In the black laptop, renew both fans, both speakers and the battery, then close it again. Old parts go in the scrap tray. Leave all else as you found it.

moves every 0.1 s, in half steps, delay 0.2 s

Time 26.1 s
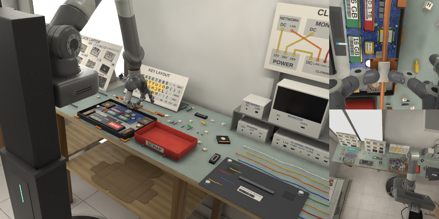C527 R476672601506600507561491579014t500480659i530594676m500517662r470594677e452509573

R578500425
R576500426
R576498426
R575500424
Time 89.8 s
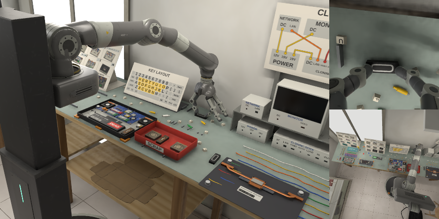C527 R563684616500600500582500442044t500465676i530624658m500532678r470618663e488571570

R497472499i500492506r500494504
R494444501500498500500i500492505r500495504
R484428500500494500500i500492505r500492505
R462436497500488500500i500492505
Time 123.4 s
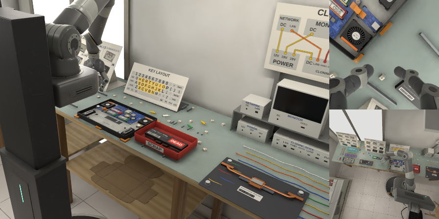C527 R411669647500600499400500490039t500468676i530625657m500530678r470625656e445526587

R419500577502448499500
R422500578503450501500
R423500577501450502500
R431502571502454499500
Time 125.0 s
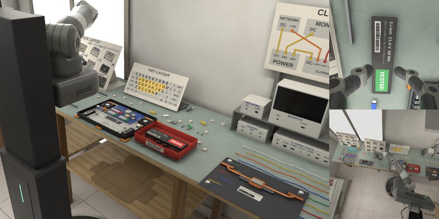C527 R377677682500600500436500423039t500468676i530625657m500530678r470625656e414562602

R499524498
R500510500
hold
hold
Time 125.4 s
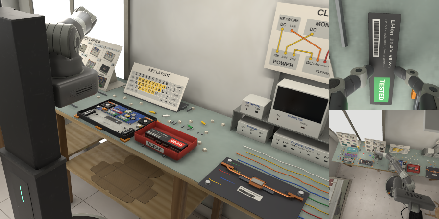C527 R376684682500600500436500423039t500468675i530625657m500530678r470625656e412569602

Rt500504501m500495500
hold
Rm500495500
Rt500505500m500494500
Rt500506500m500494500
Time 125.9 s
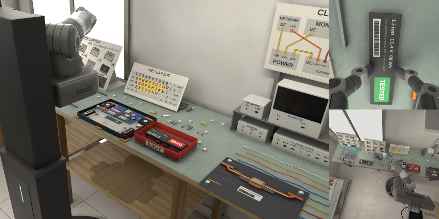C527 R377684682500600500436500423036t500469676i530625657m500529678r470625656e412569602

Rt500506500
Rt500501499m500493499
Rm500493499
Rt500514495i500497503m500479493r500497503
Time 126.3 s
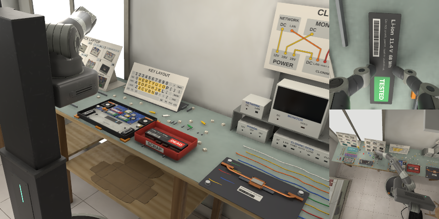C527 R376684682500600500436500423031t500472677i530625657m500527679r470625656e412569602

Rt500528489i500494505m500462482r500493506
Rt500538482i500493506m500449469r500493506
Ri500492506r500492506
R502496499i500492506r500492506
R502482499i500492506r500492506
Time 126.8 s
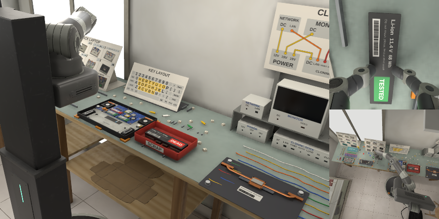C527 R376684682500600500436500423031t500472676i530620661m500526679r470620661e412569602

R502456499502502499500i500492505r500492505e516466500
R505428493502506499500i500492505r500492505
R512424480500518500500i500492505r500492505
R524444464498532501500i500492505r500492505
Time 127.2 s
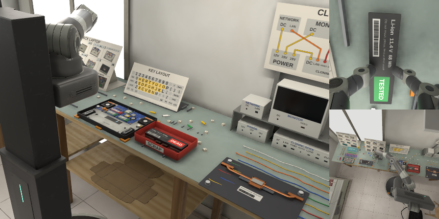C527 R377680682500600500435500424030t500472676i530611668m500526679r470611668e414565602

R534470448498544501500i500492504r500492504
R540488440500556500500
R544494434498560501500
R543496432498560501500i500496501r500496502
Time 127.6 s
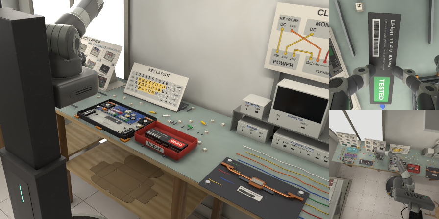C527 R380669676500600501423500436030t500472676i530602673m500526679r470602673e423548599

R545498431498562501500
R543498432498562501500e532452479
R545498431497560499500e526454477
R543498432497560499500e519454476
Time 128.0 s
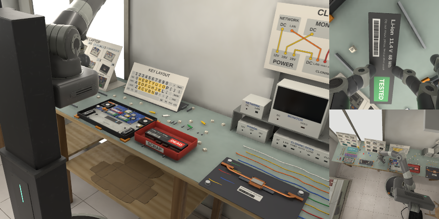C527 R390668661500600501402500478030t500472676i530596676m500526679r470597675e431535594

R543498432500562500500
R543496432500562500500
R543498432498560501500
R543498432498560501500
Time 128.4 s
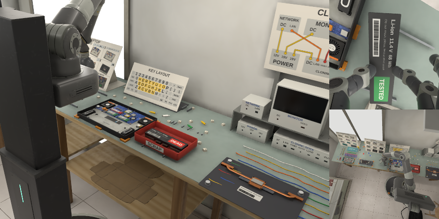C527 R401668644500600501405500532030t500472676i530594676m500526679r470595677e435524589

R543498432497560499500
R543498432497560499500
R543498432500562500500
R545498431500560500500
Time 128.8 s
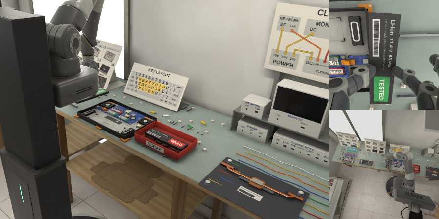C527 R410668629500600500430500572030t500472676i530594676m500526679r470595677e436514583

R543498432497560499500
R543498432497560499500
R543498432497560499500
R543498432499560498500
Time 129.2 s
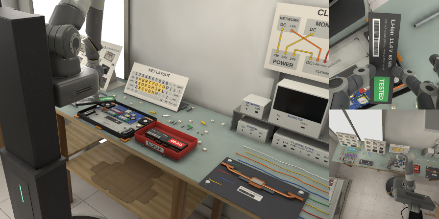C527 R420668613500600500471500596030t500472676i530594676m500526679r470595677e434507578

R543498432500560500500
R543498432500560500500
R542502434499558498500
R539508441499554498500
